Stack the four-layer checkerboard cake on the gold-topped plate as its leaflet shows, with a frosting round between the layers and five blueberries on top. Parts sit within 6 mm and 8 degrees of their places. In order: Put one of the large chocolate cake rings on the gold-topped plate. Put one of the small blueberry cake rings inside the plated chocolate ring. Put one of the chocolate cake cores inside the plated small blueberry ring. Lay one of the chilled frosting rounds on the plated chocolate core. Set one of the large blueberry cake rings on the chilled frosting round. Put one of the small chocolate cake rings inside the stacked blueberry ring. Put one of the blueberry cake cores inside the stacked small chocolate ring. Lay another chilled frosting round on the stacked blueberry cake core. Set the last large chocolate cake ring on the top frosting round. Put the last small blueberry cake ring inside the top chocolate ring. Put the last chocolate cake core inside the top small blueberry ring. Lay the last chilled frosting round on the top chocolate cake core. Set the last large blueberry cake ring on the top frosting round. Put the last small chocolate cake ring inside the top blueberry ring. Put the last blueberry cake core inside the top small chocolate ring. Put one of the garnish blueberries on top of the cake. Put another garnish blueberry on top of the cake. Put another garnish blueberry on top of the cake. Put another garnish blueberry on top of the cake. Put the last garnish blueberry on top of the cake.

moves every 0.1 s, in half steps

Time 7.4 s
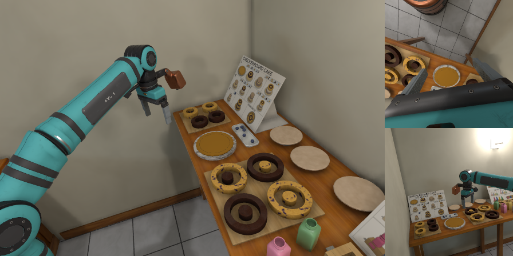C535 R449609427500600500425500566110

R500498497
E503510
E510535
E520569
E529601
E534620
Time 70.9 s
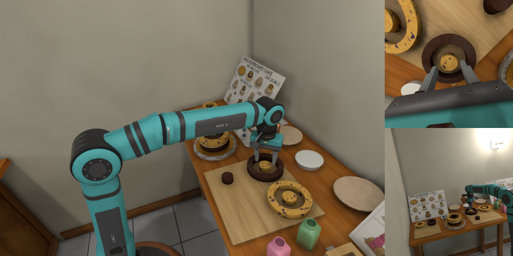C535 R547663409500600500411500546054

hold
hold
R496496502
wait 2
R497498499
hold
R497500499
R497512499
R496524500
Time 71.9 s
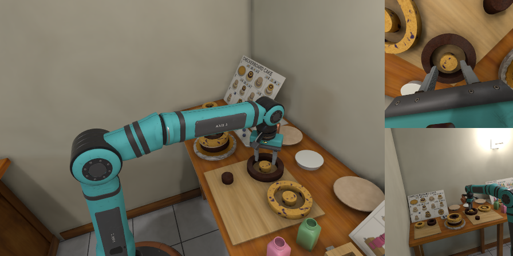C535 R547664409500600500411500546054

R496532500
R497528499501500497500
R497518499
hold
R497500499500500500500
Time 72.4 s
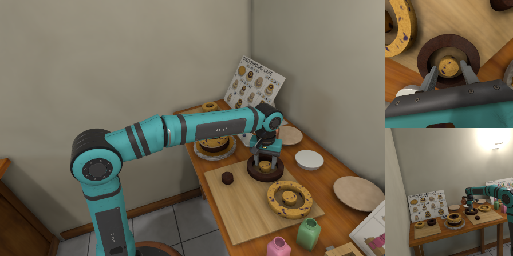C535 R546670409501600501411500546054

hold
R497496499500500500489
hold
hold
hold
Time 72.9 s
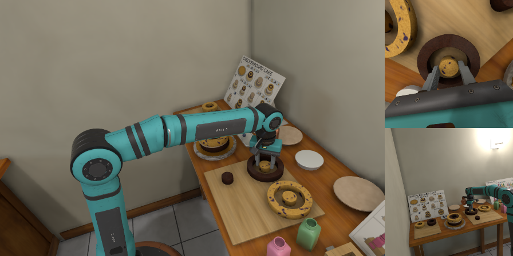C535 R546670409500600500411500546044

R498498501
hold
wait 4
R497478499
R496458500
R491444505
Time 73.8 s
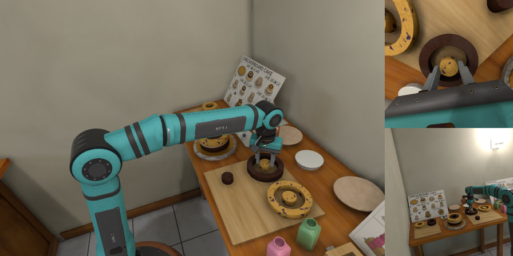C535 R546666409500600500411500546044

R484442513
R469442527
R453442545
R434440564
R422442579
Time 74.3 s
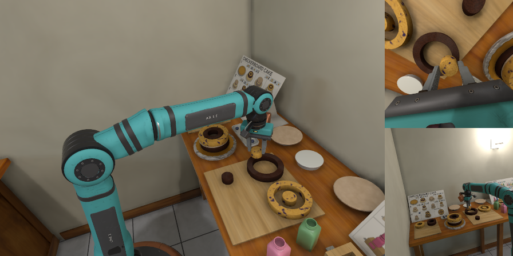C535 R538654418501600500411500546044

R411448589
R406456592
R403464596
R403472596499500503500
R402480598
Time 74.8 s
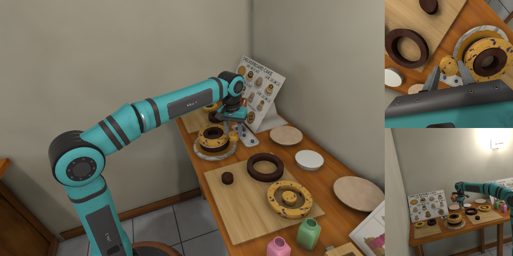C535 R518646438500600499411501546044

R401490596
R407500594
R415508583
R437514565
R457516543
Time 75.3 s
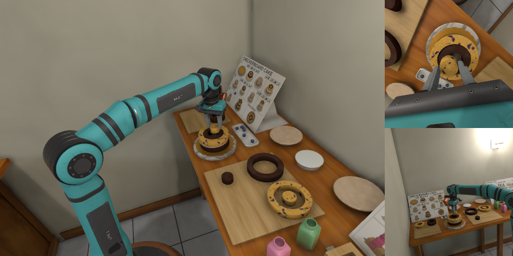C535 R501647456500600499411501546044

R478512523
R489506508
hold
hold
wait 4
R501498497
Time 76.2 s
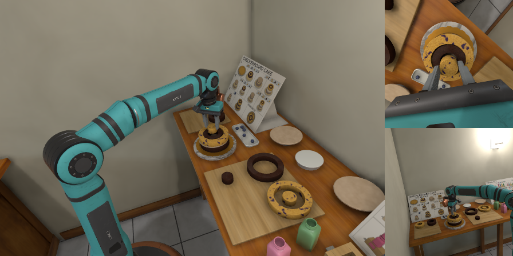C535 R499648458500600500411500546044

hold
hold
hold
R496508500
R496518500501500497500
R496528500
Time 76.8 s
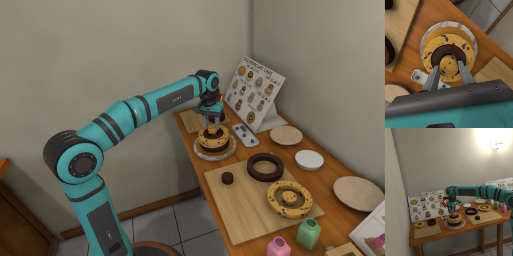C535 R499650458500600500411500546044

R497530499
R497528499
R499522498
R499512498
R499506498500500500508
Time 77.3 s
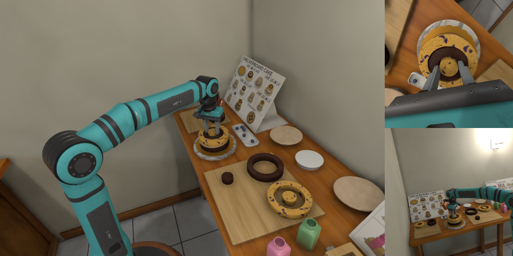C535 R499655458501600500411501546044

hold
hold
hold
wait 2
R509476491498500496500
R521456480494502489500
